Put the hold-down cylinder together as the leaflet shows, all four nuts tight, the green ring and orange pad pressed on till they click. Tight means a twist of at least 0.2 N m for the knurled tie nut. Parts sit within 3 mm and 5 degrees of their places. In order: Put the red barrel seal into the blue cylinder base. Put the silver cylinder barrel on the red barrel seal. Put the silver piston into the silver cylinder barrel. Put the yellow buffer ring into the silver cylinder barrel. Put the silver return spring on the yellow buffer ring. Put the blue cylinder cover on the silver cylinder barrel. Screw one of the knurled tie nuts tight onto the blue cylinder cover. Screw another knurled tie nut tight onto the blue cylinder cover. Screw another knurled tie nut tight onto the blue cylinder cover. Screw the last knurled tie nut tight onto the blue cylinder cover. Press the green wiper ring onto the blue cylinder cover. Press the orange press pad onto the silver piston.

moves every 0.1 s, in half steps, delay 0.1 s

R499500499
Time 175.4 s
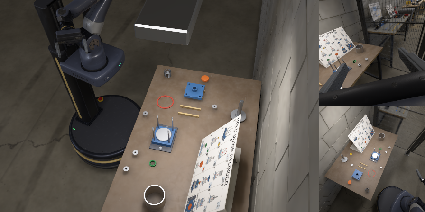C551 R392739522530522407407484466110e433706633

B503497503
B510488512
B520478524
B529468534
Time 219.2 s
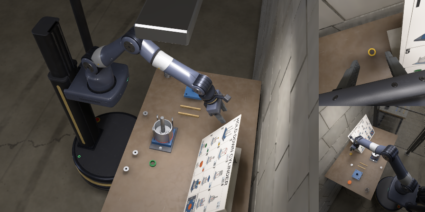C551 R565797472548587491477503403057e467717515

R534538501
R513546501499502499500
R500558500
R497570500
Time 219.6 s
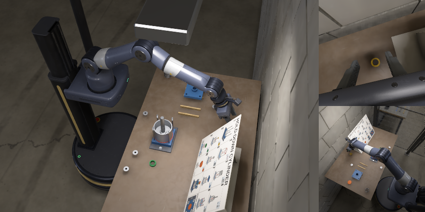C551 R574806472546588487473500404057e475728515

R497560500
R499544499
R499522499
hold
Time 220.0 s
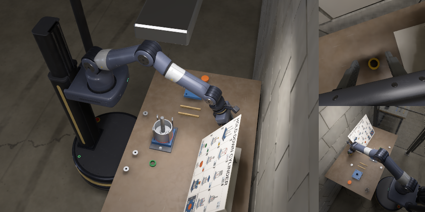C551 R574819472547588487473500404057e477733513

hold
R499496501
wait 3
R497498500
hold
hold
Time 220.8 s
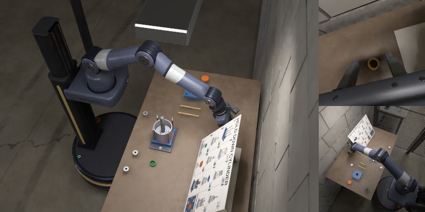C551 R574820472547588487473500404057e478734513

R496508504
R496520507
R496528507500502500500
R496532504
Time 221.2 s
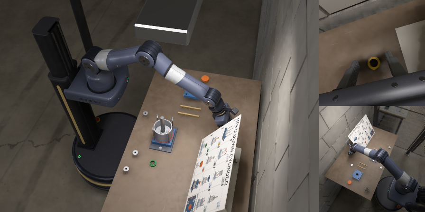C551 R574823473546588487473500404057e478734513

R497530503
R496526502
R497518500
R497512500
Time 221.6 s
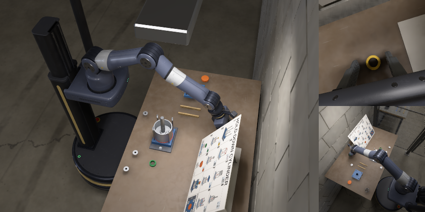C551 R573829473546588486472500404057e479737513

hold
hold
R500498500500500500460
hold
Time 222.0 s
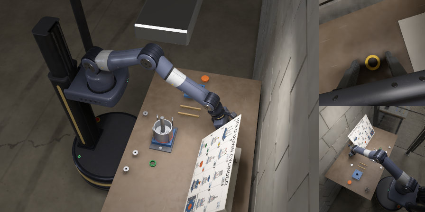C551 R573830473546588486472500404057e480738513

hold
R497498500
hold
hold
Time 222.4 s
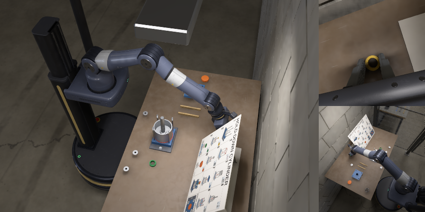C551 R573831473546588486472500404031e480738513

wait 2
R499484501
R499466501
R497446500
R497432500
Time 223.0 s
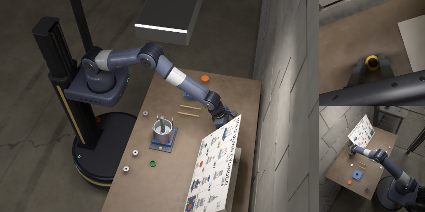C551 R573827473546588486472500404030e479736513

R497414500
R497402500
R490416499500496500500
R476438500500492500500
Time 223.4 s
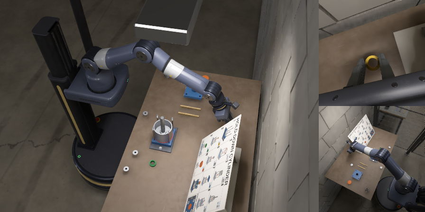C551 R573810473546588486472500404030e475728515

R449446498500488500500
R422444495500486500500
R406450494500482500500
R400458495500480500500
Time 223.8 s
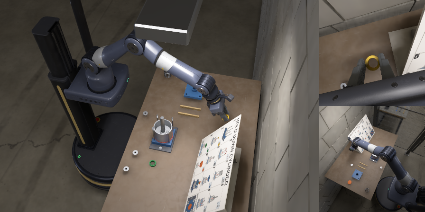C551 R563797473548587490480499402030e466716516

R400464495501480501500
R396468494501478501500
R395474495500478500500
R395476495500478500500
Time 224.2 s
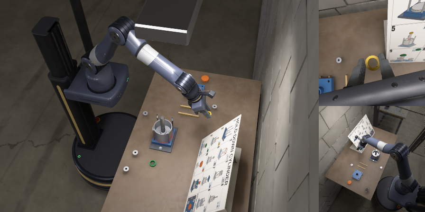C551 R541789471549587497495500400030e450703517

R395478495500480503500
R393480494500482503500
R393484494501484501500
R392490493500486500500
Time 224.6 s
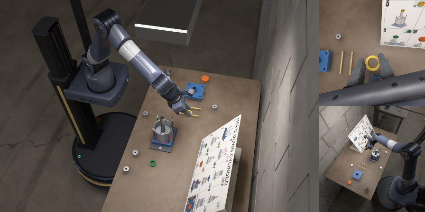C551 R519785470548587504510499401030e436695519

R405496493500490500500
R417498494
R436504494
R452506497
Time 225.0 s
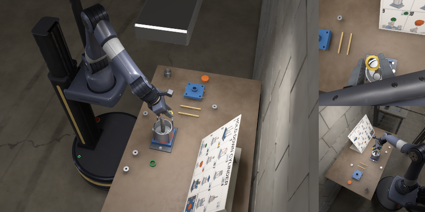C551 R498783469548587508517499402030e426690522

R474504499
hold
hold
R500500500
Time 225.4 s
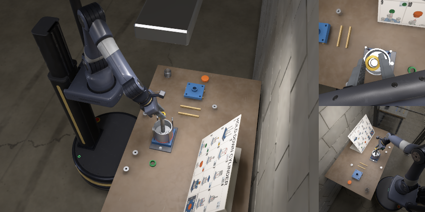C551 R492784468548587508517500402030e423690523

hold
hold
R499500499
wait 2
R500500500
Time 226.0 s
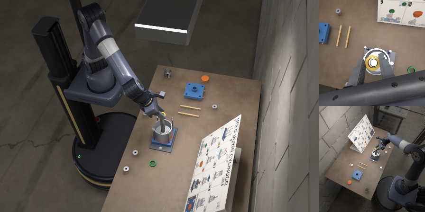C551 R492784468548587508517500402030e423690523

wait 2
R499506501500498500500
R497512503
R499516501
R499520501
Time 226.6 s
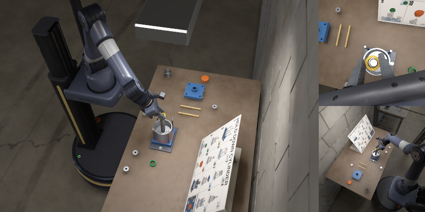C551 R492786468548587509518500402030e424690522

R497532500
R497544500
R500554500
R500560500
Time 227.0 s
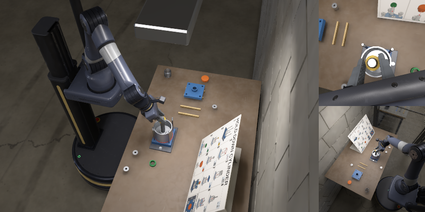C551 R492794468548587509518500402030e426692519

R500562500
R499558501
R499552501
R497544500
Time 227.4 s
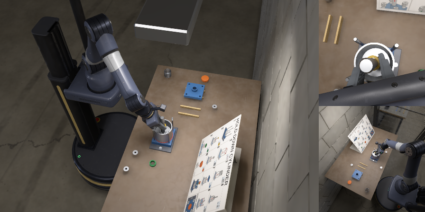C551 R492807468548587509518500402030e430696512

R497534500
R499524501
R499512501
hold
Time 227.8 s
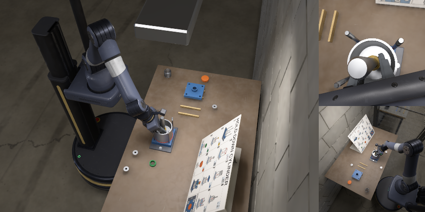C551 R492814468548587509518500402030e433699508

hold
R500498500501500501510
R500498500501500501506
hold
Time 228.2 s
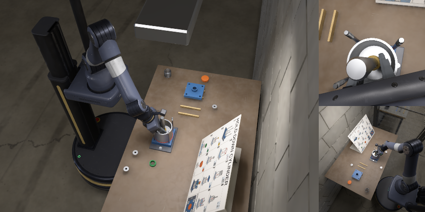C551 R492814468547588509518500402036e433699508

hold
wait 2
R499482501
R499464501
R499446501
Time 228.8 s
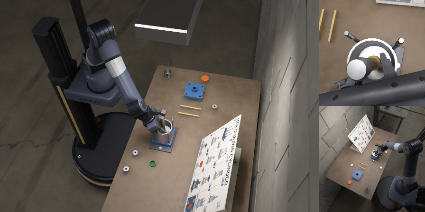C551 R492813468547588509518501402036e433698508

R499436501
R500426500
R500424500
R500424500
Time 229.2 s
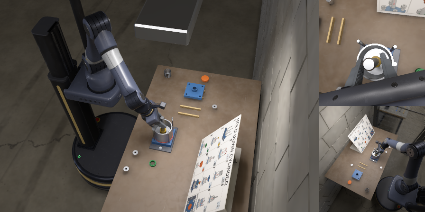C551 R492800468547588509518500402036e428694515

R500426503
R500446506
R501472511500498500532
R502486531500494500500
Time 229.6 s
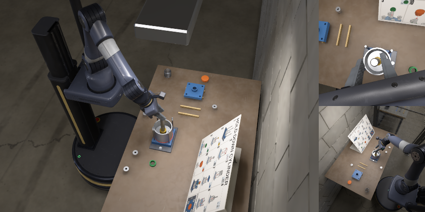C551 R492785469547588509518500402036e423690522

R505492555499490499500
R506500580499484499500
R507508597501482499500
R508516606501480499500
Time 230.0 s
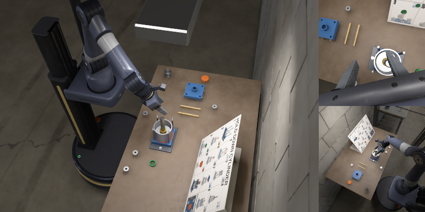C551 R493784480547588512525499403065e421688529

R508522606501478499500
R508524606501476499500
R508526603501476499500
R506528602501474499500
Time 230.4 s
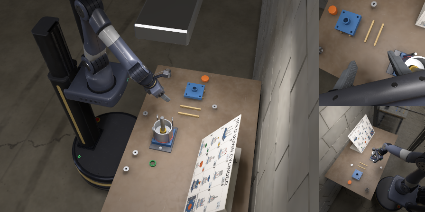C551 R494788503545587520541500409068e419686536

R506530602501474499500
R506532602501474499500
R506532602501472499500
R506534602504472498500
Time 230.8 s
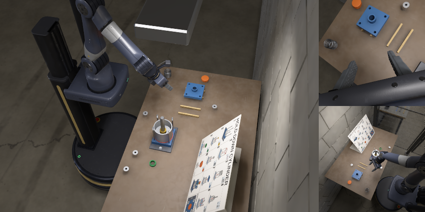C551 R496795525541587528557499418068e420685540

R506536602504472498500
R508536600501472499500
R506536599501472499500
R505540597501472499500
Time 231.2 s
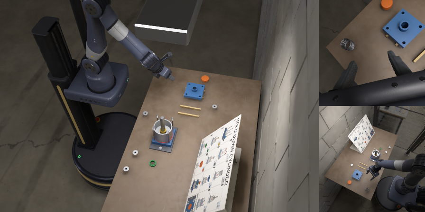C551 R497803547535586537573499432068e427687542

R506542596503472500500
R504538586503474500500
R503534575501478499500
R504528556501484499500
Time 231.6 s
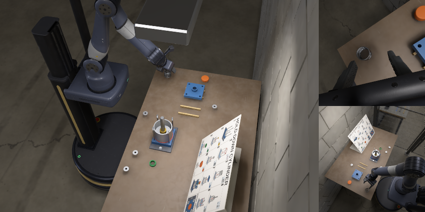C551 R498811568527586544586500449068e438690546

R504522538501490499500
R501512520
R499502507503498500500
R499498499
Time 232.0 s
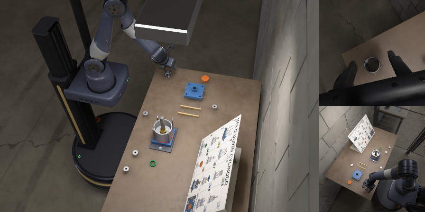C551 R499816577523585546590499456068e445693550

R500498497500500500500
hold
hold
R494508498
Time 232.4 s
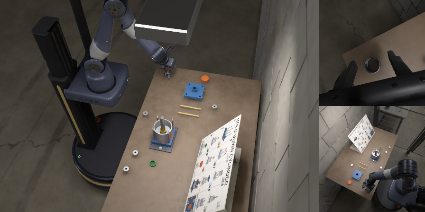C551 R499816577523585547590500456068e445693549

R489518498
R489526498
R491530498501500499500
R494528498
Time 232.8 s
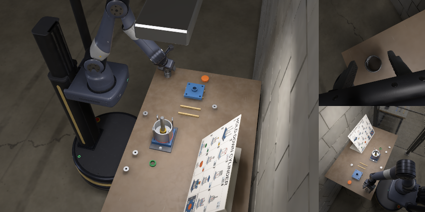C551 R497820577523585547590500456068e447694549

R496524499
R497516500
R499512499
R499506499
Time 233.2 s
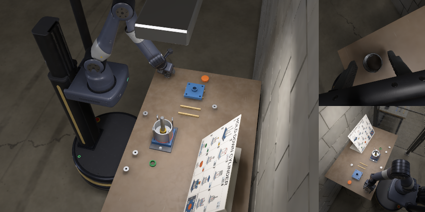C551 R497825577524585547590499456068e452697549

hold
hold
R500498500501500501460
hold
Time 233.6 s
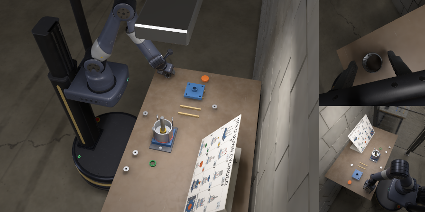C551 R497826577523585548590500456068e453697549

R499500499
hold
hold
hold
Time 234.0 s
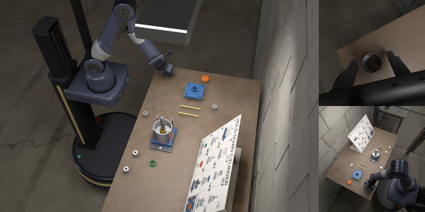C551 R497826577523585548590500456061e454698549

hold
hold
hold
hold
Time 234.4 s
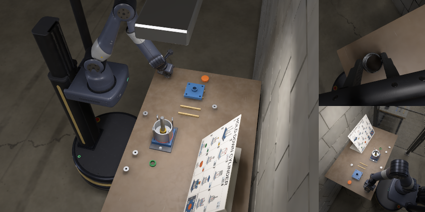C551 R497826577523585548590500456041e454698549

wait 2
R499484499
R499468499
R497448495
R498434485500504500500
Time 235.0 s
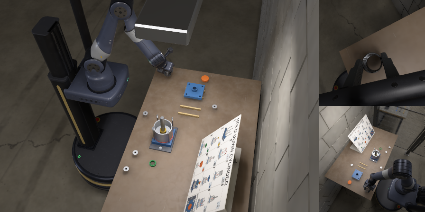C551 R497822577523585548590500456041e450696549

R498426463500510500500
R496424441500516500500
R497430422500520500500
R496440414500524500500
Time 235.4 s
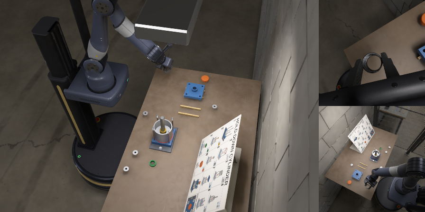C551 R496806567527585546586500448041e434688547

R497448409500526500500
R496452405500526500500
R495456403500528500500
R495460400500530500500
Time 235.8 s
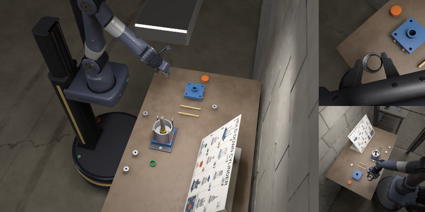C551 R495794547536584540574500433041e421685545

R497466401500528500500
R497468398497528500500
R497470398497528500500
R495470397500528500500
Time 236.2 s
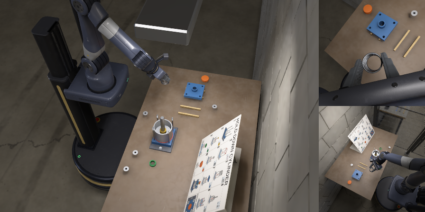C551 R494787526543585531558500419041e415684544

R495474394500526500500
R495478394500526500500
R495480397500524500500
R495482394500524500500
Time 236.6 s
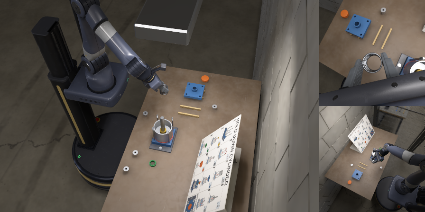C551 R493781504549585522541501409041e415685540

R493486393499522499500
R494490396499522499500
R494494407500518500500
R493498417499516501500
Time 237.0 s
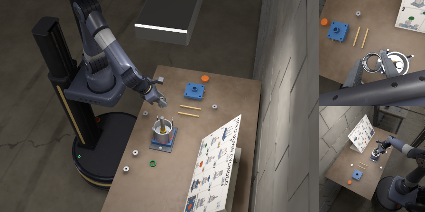C551 R492778481552584514526500403041e418686532

R495502437497512500500
R497502455499508499500
R498502475
R499500492500502500500
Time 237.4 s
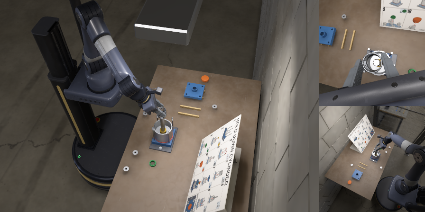C551 R491779468553584510518500402041e421688525

hold
hold
hold
R499502501497500492500
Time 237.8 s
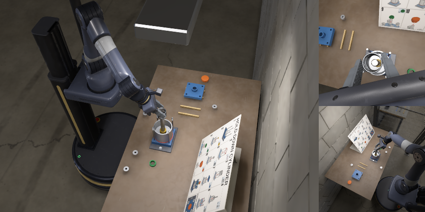C551 R491779468553585509518500402041e421689524

R499508501495500485500
R499528501495500488500
R500548500
R500560500
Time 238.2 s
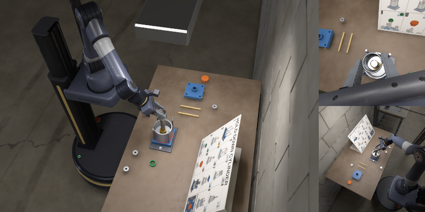C551 R492783468559580507518496402041e420689524

R499560501
R499560501
R499560501
R500554500
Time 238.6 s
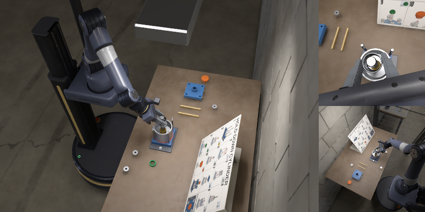C551 R492797468559580507518496402041e424692517

R499544501
R499532501
R499522501
R500512500
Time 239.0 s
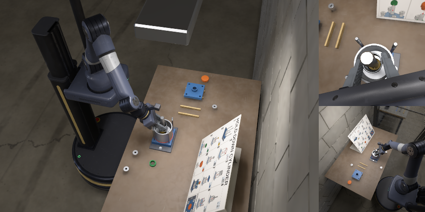C551 R492806468559580507518496402041e428695512

hold
hold
R500504500
R499510499500500497500
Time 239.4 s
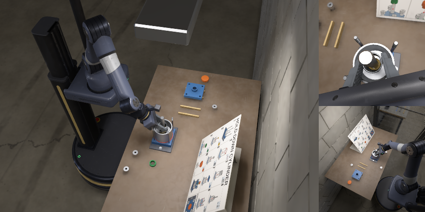C551 R492807468559580507518496402041e428696511

R499516499
R499524499
R497528500
R497530500
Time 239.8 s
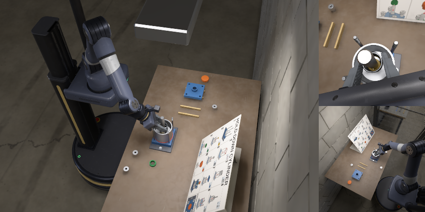C551 R492808468561579507517496402042e429697509

R494528500499500504500
R496524499
R494522500
hold
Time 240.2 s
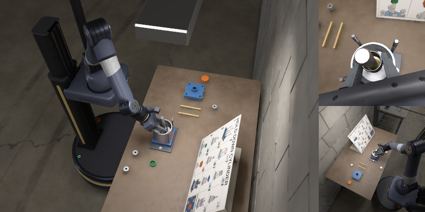C551 R492809468562578508517496402041e429698508

hold
R501500499500500500500
hold
hold
hold
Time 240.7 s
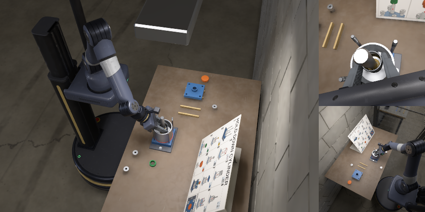C551 R492809467562578508517497402041e429698508

R500500500
hold
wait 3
R499500501500500500510
R499500501500500500507
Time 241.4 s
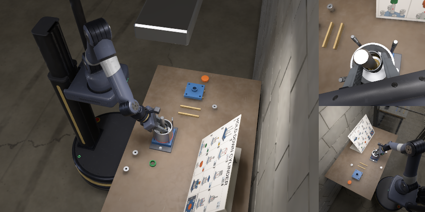C551 R492809467562578508517497402041e429698508

hold
hold
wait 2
R497492500497500503500
R497480503498500506500
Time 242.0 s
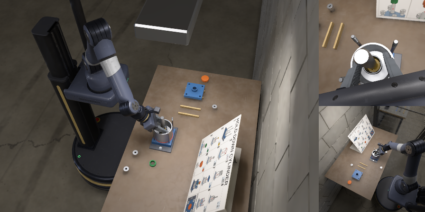C551 R492809468562578508517497402048e429698508

R499454504
R500430503
R500414503
R501416501
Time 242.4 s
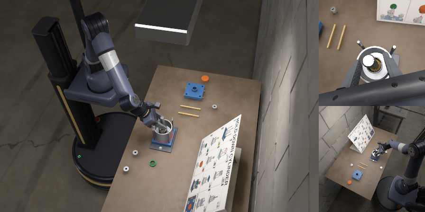C551 R492800468560580507517496402048e426693515

R503440505500498500500
R506468508500496500540
R513486519501492499540
R521492534501486499540
